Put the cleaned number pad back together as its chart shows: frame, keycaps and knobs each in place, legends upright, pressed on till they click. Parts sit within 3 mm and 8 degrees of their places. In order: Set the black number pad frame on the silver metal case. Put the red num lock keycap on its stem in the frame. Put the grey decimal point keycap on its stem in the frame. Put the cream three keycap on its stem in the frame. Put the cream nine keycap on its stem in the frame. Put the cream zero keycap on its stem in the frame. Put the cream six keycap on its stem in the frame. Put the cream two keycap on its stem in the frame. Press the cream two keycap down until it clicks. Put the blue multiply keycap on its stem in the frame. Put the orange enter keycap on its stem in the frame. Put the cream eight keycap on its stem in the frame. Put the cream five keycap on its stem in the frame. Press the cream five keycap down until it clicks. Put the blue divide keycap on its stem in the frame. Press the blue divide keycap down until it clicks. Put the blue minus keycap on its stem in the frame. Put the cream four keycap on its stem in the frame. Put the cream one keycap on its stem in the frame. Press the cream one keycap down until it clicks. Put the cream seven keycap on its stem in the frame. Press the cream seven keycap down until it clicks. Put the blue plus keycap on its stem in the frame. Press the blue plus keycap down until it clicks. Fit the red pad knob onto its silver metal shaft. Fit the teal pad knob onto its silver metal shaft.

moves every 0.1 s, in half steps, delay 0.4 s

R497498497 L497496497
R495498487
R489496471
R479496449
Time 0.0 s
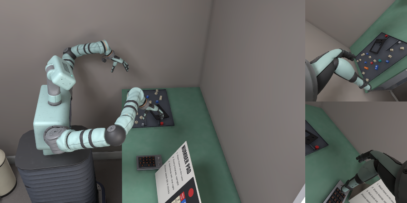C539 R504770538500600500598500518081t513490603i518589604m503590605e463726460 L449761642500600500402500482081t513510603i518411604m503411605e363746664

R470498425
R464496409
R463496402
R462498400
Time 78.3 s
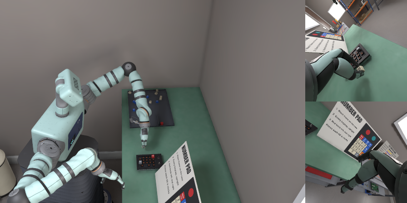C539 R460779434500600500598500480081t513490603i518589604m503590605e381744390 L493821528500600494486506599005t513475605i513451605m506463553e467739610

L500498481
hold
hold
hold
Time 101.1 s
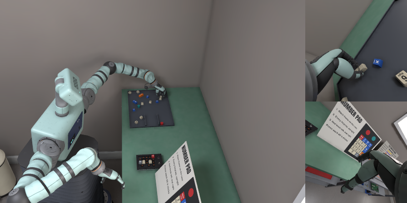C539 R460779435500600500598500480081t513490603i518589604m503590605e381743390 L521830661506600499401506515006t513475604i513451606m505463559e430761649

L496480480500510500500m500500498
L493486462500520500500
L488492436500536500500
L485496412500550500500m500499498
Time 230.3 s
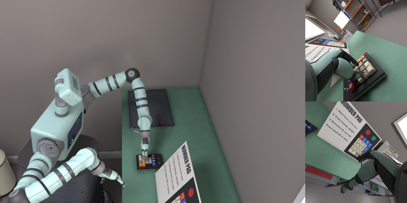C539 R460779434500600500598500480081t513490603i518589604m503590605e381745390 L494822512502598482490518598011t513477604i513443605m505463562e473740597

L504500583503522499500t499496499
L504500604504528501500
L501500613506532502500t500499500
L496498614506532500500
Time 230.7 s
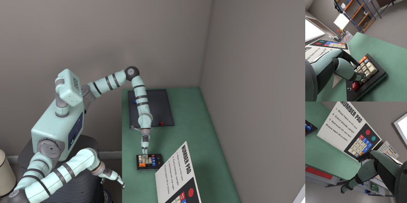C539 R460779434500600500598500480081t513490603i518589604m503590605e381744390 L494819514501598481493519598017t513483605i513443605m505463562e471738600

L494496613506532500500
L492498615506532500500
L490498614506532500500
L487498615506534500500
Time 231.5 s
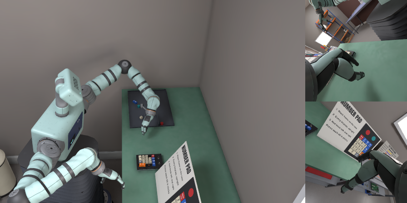C539 R460779435500600500598500480081t513490603i518589604m503590605e381744390 L493820561497599488536513592014t513479604i513443605m505463562e457743627

L479500594504528499500
L483502576504522499500
L488502553504516499500
L491500529504510499500
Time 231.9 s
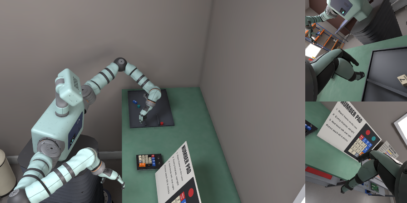C539 R460779435500600500598500480081t513490603i518589604m503590605e381744390 L489820586496600492558509581014t513479604i513443605m505463562e449744634

L495498511
hold
hold
L500520500t500499500i500501500
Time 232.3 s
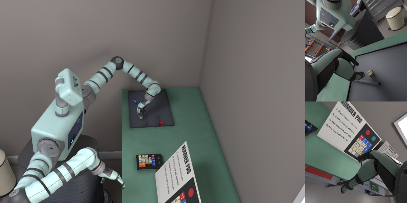C539 R460779435500600500598500480081t513490603i518589604m503590605e381744390 L486820603496600495571507570014t513479604i513443605m505463562e445744638

L502542501501502503500
L502538501
L500524500
L498512499
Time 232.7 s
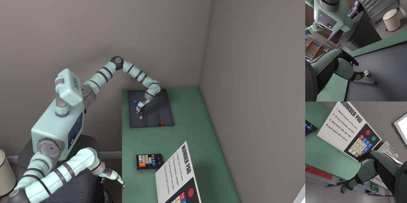C539 R460779435500600500598500480081t513490603i518589604m503590605e381744390 L485821605496600496572506569014t513479604i513443605m505463562e444744638

L498504499
hold
hold
hold
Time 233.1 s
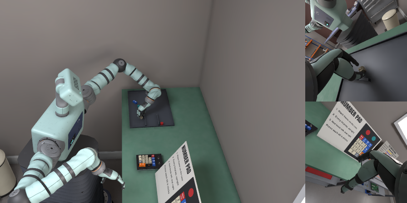C539 R461779435500600500598500480081t513490603i518589604m503590605e381744390 L486829605495600496573507568013t513478604i513443605m505463562e449747636

L497498501499500497500t500495500i500505500
hold
Li500505500
Lt500496500i501506500
Lt500499500i500502500
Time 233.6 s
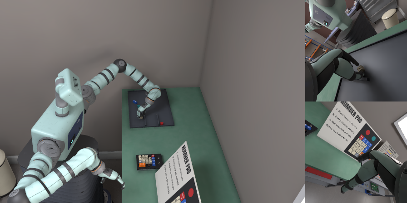C539 R460779435500600500598500480081t513490603i518589604m503590605e381744390 L486830605495600496573506568012t513478604i513443605m505463562e449748636

Lt500495498i501505498m500500499
Lt500492497i501508497m500500497
L497490501t501492497
L497482501t501491498i501508498m500500497
L498476499m500500497
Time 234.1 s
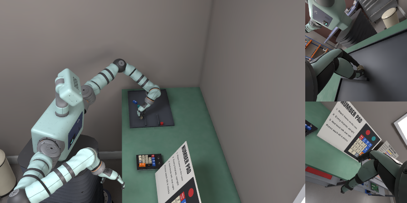C539 R460779435500600500598500480081t513490603i518589604m503590605e381744390 L486830605496600496573506568006t513474605i513448606m505463562e448748636

L499472496500498500500
L504478480497494501500m500500497
L513488458496488505500
L524496430494478506500
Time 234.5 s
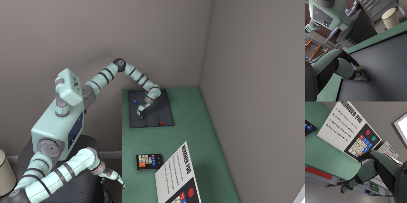C539 R460779435500600500598500480081t513490603i518589604m503590605e381744390 L486828605496600496573506568005t513473604i513449605m505463560e448747636

L530498403489470509500m500500498
L532496389485466508500
L530496384485462508500
L526490380483462507500m500500498e532512472
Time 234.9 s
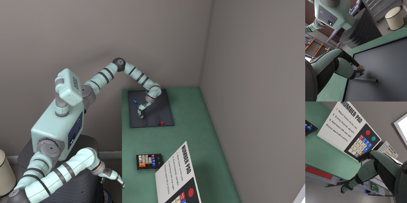C539 R460779435500600500598500480081t513490603i518589604m503590605e381744390 L488824600495600494569508572004t513473604i513449606m505463556e448746636

L523484379482462505500e527506473
L519480378482462505500
L517482378482462505500
L513488376480460502500
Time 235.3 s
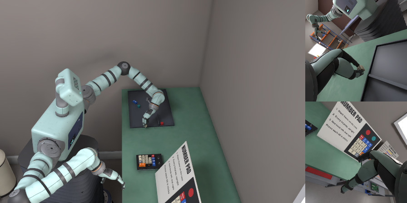C539 R460779435500600500598500480081t513490603i518589604m503590605e381744390 L495824577490598484548519586004t513473604i513449606m505463555e456750630

L510494380481462500500
L504498390484466499500
L502500404484468497500
L500500431488476498500
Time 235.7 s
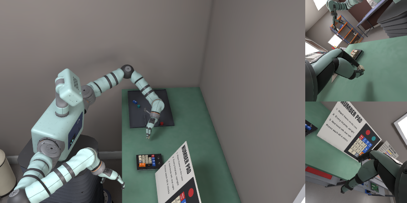C539 R460779435500600500598500480081t513490603i518589604m503590605e381744390 L500821549492595469522532592004t513473604i513449606m505463553e462751623

L497498457492486498500
L498498479494492498500
L497498495
hold
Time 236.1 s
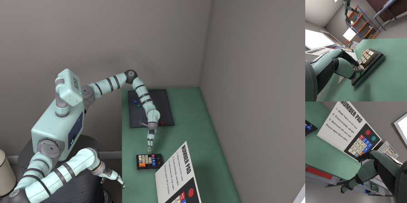C539 R460779434500600500598500480081t513490603i518589604m503590605e381744390 L502821524501590457497543590004t513473604i513449606m505463553e468757617

L497498501501500498500
hold
hold
L499504502t501493498
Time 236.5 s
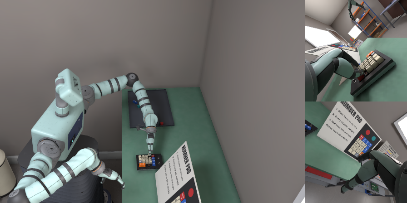C539 R460779434500600500598500480081t513490603i518589604m503590605e381744390 L502821518504589454491546588004t513473604i513449606m505463553e469760615

L499512502500498500500t501495499i501506498
L499512502i501505498m500500501
L497508501t501496499m500500502
L497506501i501503499m500500503
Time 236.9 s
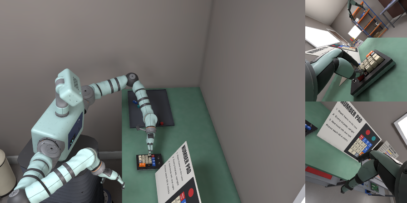C539 R460779434500600500598500480081t513490603i518589604m503590605e381744390 L502821518505589454492546588004t513473604i513449606m505463553e469760615

Lt500496499i500503499m500500503
hold
Lt500497499m500500502
hold
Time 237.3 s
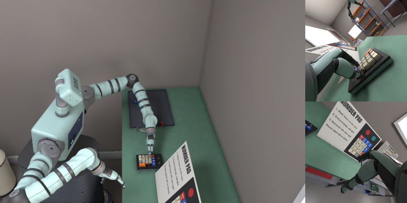C539 R460779435500600500598500480081t513490603i518589604m503590605e381744390 L502824518505589454491546588005t513474605i513449605m505463554e469763615

hold
Lm500500501
hold
hold
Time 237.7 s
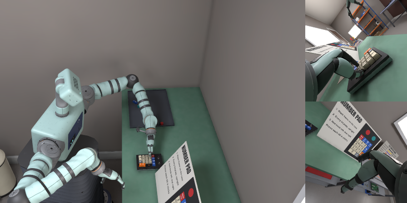C539 R460779434500600500598500480081t513490603i518589604m503590605e381744390 L502825518505589454491546588005t513474605i513449605m505463557e469763615

hold
Lt500498500i500501500
L497496501t500500501i500501500
Lt500501500i500499500
Lt500502500i500498500
Lt500503499
Li500497500
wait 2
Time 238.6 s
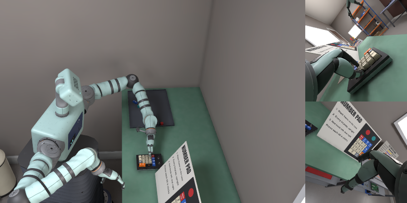C539 R460779434500600500598500480081t513490603i518589604m503590605e381744390 L502825518505589454491546588007t513475605i513448605m505463558e469763615

L497496501
L496494499
L497492497m500500501
Lm500500502
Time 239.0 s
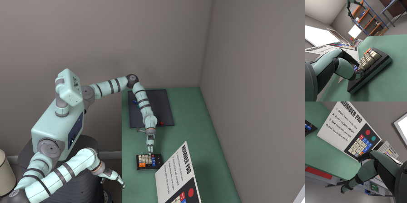C539 R460779434500600500598500480081t513490603i518589604m503590605e381744390 L502825518505589454491546588010t513477604i513445605m505463558e469763615

L496490499504500501500
L497484501514500502500m500500502
L502480492527502502500m500500502
L510482476541502504500
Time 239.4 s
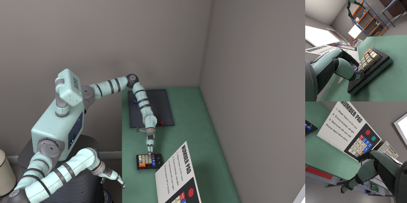C539 R460779435500600500598500480081t513490603i518589604m503590605e381744390 L502824517505589454491546588011t513477604i513445605m505463558e469762615

L514484475537500503500
L510488488521498500500m500500501
hold
hold
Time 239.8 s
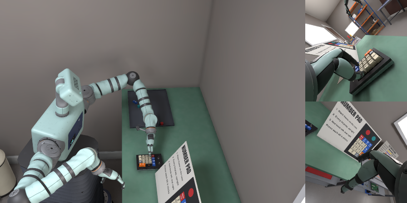C539 R460779435500600500598500480081t513490603i518589604m503590605e381744390 L502822517503593464491536593011t513477604i513444605m506463561e471752610

hold
hold
L495500494
L492502491
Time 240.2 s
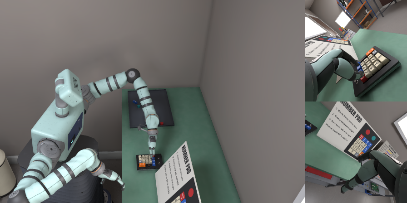C539 R460779434500600500598500480081t513490603i518589604m503590605e381744390 L504820514502598481490519598011t513477604i513444605m506463562e473739596

L492502493
L495504496498500499500
L496508499
L497512501
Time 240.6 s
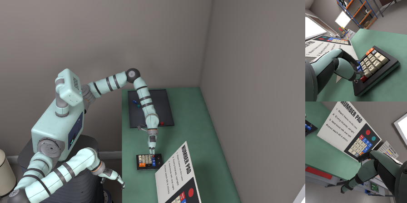C539 R460779435500600500598500480081t513490603i518589604m503590605e381744390 L504821514502598481490519598011t513477604i513444605m506463562e473739596

L497516501
L498520499
L501520498t500503502
Lt500504502
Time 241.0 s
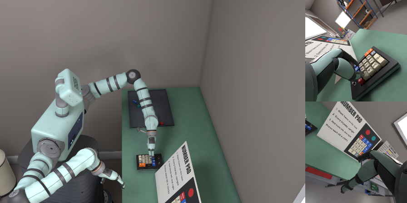C539 R460779434500600500598500480081t513490603i518589604m503590605e381744390 L503822512502598480490520597011t513477604i513444605m506463562e473741595

hold
Lt500506502
L499516497t500510502i500496500
L499506497t499515502i500493500
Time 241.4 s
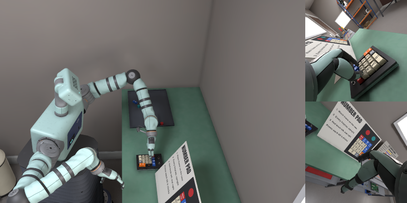C539 R460779435500600500598500480081t513490603i518589604m503590605e381744390 L503823513502598481490520598008t513474603i513444605m506463562e474741595

L499494497t499517502
L498482499t499517502
L498474508498502499500t499515501
L501480525500506500500t500502500
L507494546500512500500t501494499
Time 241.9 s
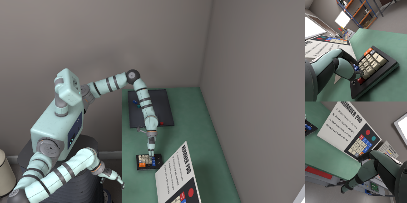C539 R460779435500600500598500480081t513490603i518589604m503590605e382745390 L503822513502598481490519598011t513476604i513441605m506463562e474741595

L514500576500522500500
L520502605502530501500t500494499
L520500619504534499500
L512500623504534499500
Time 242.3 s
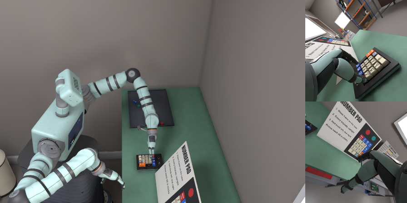C539 R460779434500600500598500480081t513490603i518589604m503590605e381744390 L504819514501598481492519598030t512492606i513437605m506463562e472738596

L505498625504532499500
L502498624504530499500
L496498622506530500500
L490498620506528500500
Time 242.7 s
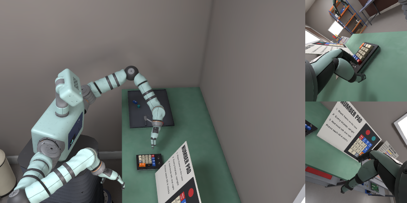C539 R460779434500600500598500480081t513490603i518589604m503590605e381744390 L508820535498598482513518598022t513485605i513437605m506463562e469742608

L485498617504526499500
L479498617504524499500
L470498616504522499500e476516539
L465498615504522499500
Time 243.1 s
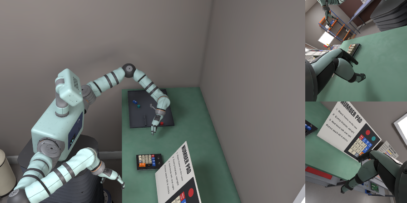C539 R460779435500600500598500480081t513490603i518589604m503590605e381744390 L508820563496599485535515592022t512484604i513437605m506463562e464744618

L461498613506520500500
L455496612504518499500e464508537
L449496610504516499500
L443498610504514499500
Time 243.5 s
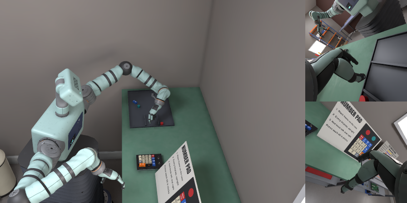C539 R460779435500600500598500480081t513490603i518589604m503590605e381744390 L504820589495599488551513585022t512484604i513437605m506463562e458746627

L438498606504512499500
L433498603504510499500
L433500595504508499500
L439502582504506499500
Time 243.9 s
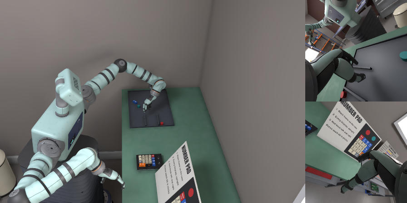C539 R460779435500600500598500480081t513490603i518589604m503590605e381744390 L494820614495599491563510577022t512484604i513437605m506463562e448747636

L453500559503506499500
L468500536
L485500516
L495498503502500501500
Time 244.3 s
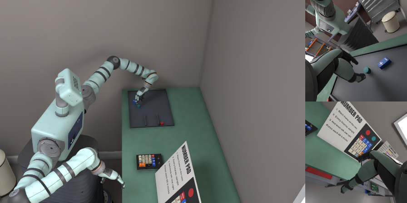C539 R460779435500600500598500480081t513490603i518589604m503590605e381744390 L480820637496600494568508573022t512484604i513437605m506463562e437747643

hold
L498496499
L498500499t500498500i500503500
L496518499502500501500t500496500i500505500
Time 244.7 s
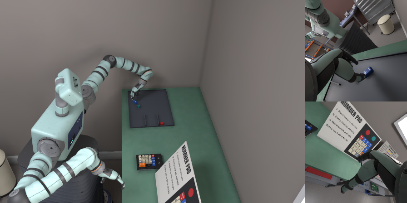C539 R460779435500600500598500480081t513490603i518589604m503590605e381744390 L473821646496600494570507571022t512484604i513437605m506463562e431747646

L497534497t500496500i500505500
L499534497t500496500i500505500
L498526499t500496500i500505500
L498514499t500496500i500505500
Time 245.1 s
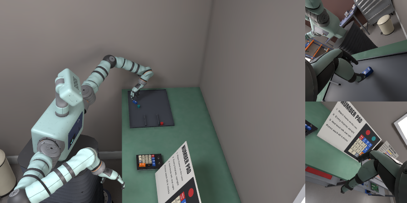C539 R460779435500600500598500480081t513490603i518589604m503590605e381744390 L473821646496600495570506571021t513484604i513438605m506463562e431747646

Lt500496500i500506500
L499498497t500496500i500506500
Lt500496500i500506500
L498496499t500495500i501506500
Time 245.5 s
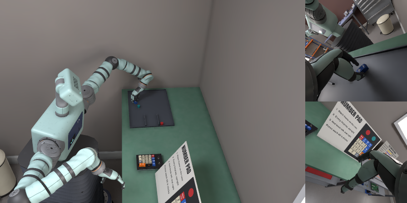C539 R460779435500600500598500480081t513490603i518589604m503590605e381744390 L473829646495600496570506571013t513480604i513444606m506463562e435749645

Lt500497499i501505498
Lt501493498i502508497m500500498
Lt501492497i502509496m500500497
Lt501489497i501509497
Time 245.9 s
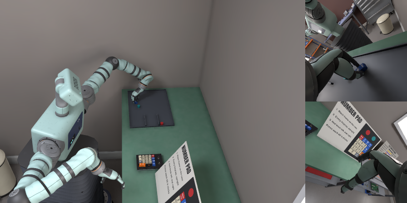C539 R460779435500600500598500480081t513490603i518589604m503590605e381744390 L473830646496600496570506571007t513476605i513450606m506463562e435749644

Lm500500497
Lt501491498
Lt501491498m500500497
hold
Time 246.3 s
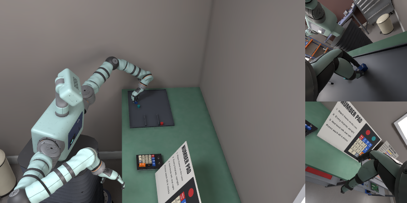C539 R460779435500600500598500480081t513490603i518589604m503590605e381744390 L473830646496600496570506571006t513475605i514451605m506463561e435749644

L497498497
Lm500500498
hold
L498496499
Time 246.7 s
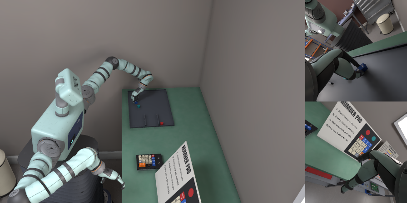C539 R460779435500600500598500480081t513490603i518589604m503590605e381744390 L473830646496600496570506571005t513475604i513451606m506463557e435749644

Lm500500498
L498494499
L498486499
L498478499
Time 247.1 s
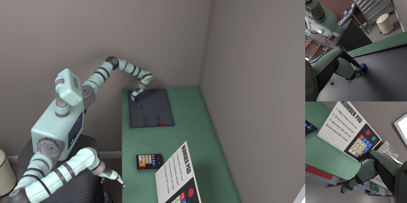C539 R460779435500600500598500480081t513490603i518589604m503590605e381744390 L473830646496600496570506571005t513475605i513451606m506463555e435749644

L498472499
L499476489503498499500
L503486470503494499500
L509492444503490497500
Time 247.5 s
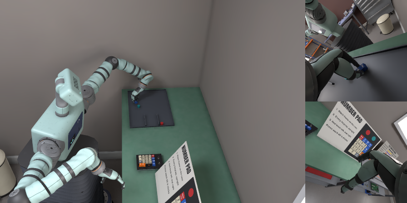C539 R460779435500600500598500480081t513490603i518589604m503590605e381744390 L473828646496600496570506571005t513475605i513451606m506463553e434749645

L513496416504486495500
L517496396506484495500
L518496388506482495500
L519496384506480494500
